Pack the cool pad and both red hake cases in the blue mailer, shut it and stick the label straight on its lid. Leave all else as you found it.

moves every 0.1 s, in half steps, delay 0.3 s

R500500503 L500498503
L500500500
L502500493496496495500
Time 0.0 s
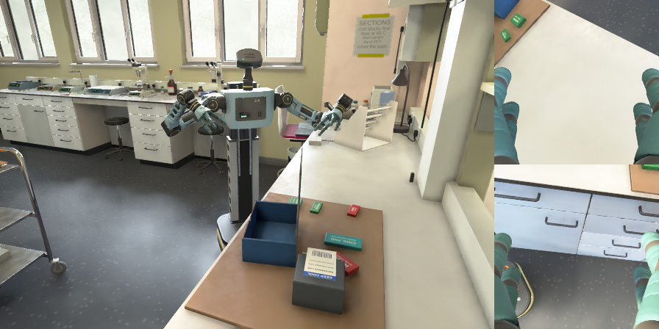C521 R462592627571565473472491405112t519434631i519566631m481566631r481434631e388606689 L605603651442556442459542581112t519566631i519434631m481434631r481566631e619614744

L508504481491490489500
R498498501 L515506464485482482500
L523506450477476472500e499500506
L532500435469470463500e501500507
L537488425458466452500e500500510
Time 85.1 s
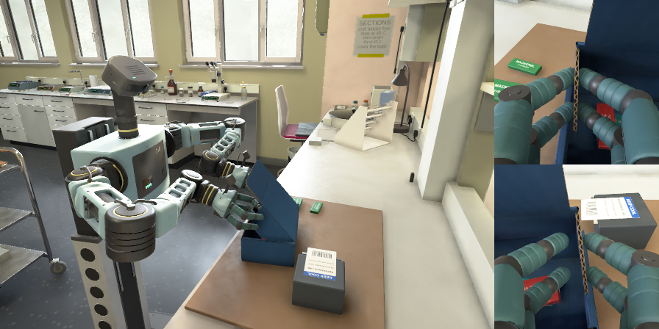C521 R507611439589539478474505404010t519486630i519512630m481515630r481487630e443580377 L518611489592537485487494401000t519506630i519493631m481493630r481506630e486581571

R457448507509488542500t500498501i500503501r500497502
R457446504508482538500
R459444500506472532500
R461442496505464525500
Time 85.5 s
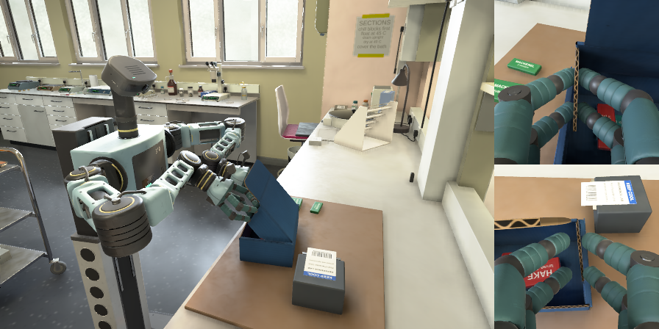C521 R501605440580557482475505403010t519486631i519513630m481514631r481487630e441575375 L518611489592537485486494401000t519506630i519493631m481493630r481505630e486581571

R462442492505456519500
R465442492507454515500
R468442493507452515500
R475442498507452515500
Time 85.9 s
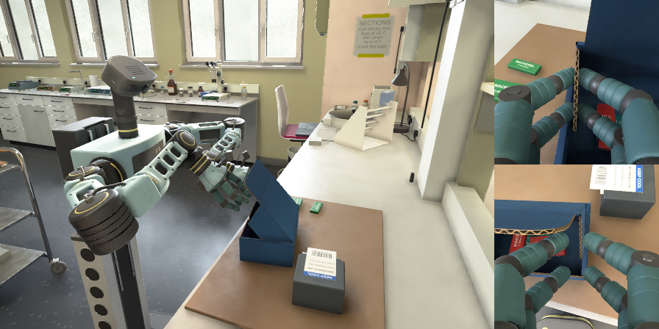C521 R494595440570572498492505400012t519486631i519514631m481514631r481486631e432571370 L518611489592537485486495401000t519506630i519494631m481493630r481505630e486581571

R491440515507450515500
R511438532507452515500
R535438554507452518500
R553438570507454518500e583472553
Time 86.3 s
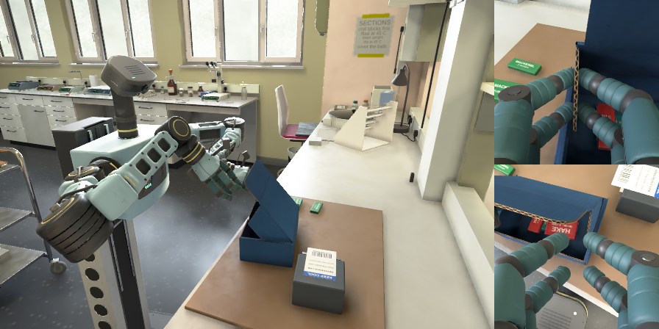C521 R490587439562576516515508401012t519486631i519514631m481514631r481486631e425571366 L518611489592537485486495401000t519506630i519493631m481493630r481505630e486581571

R563446583507454515500e589472564
R569458586509456508500
R570480588512458498500
R564502584512462490500t500505500i500495500m500494500r500506500
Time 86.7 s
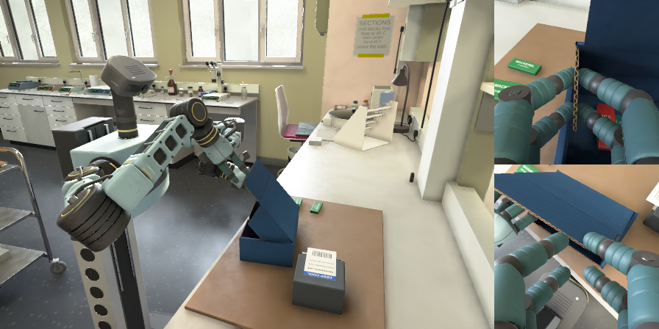C521 R495578448548581534539515409012t519486631i519514631m481514631r481486631e431568370 L518611489592537485487494401000t519506630i519493631m481493630r481506630e486581571

R546522574510466484500
R523534559505474481500t500506500i500495500m500494500r500506500 Lt500482490m500530479r500474483
R493542542496480480500t500506500i500495500m500494500r500506500
R472544529488486479500t500506500i500495500m500495500
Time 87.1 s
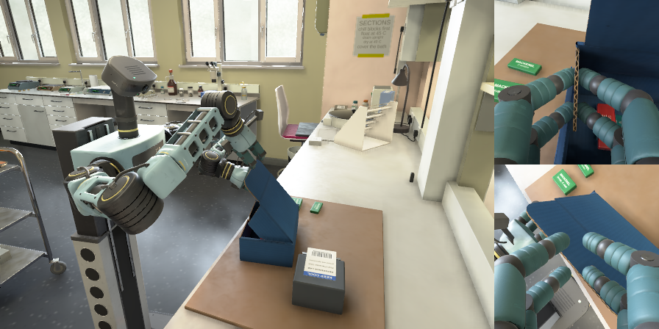C521 R506575462538579548559520422008t519488631i519512631m481512631r481488632e444566380 L518611489592537485486495401000t519506630i519494630m481493630r481505630e486581571

R464542516481490477500t500501499i500499499m500498499r500502499
R466536510478492477500t500507497i500490496m500489495r500511495 Lt500486493i500522486m500523485r500479488
R477528506479492481500t500505498i500493497m500492497r500507497 Lt500495498i500508496m500509496r500493497
R484520503484494487500t500506498i500492497m500491496r500508497 Lt500501500i500499500m500499500r500501500
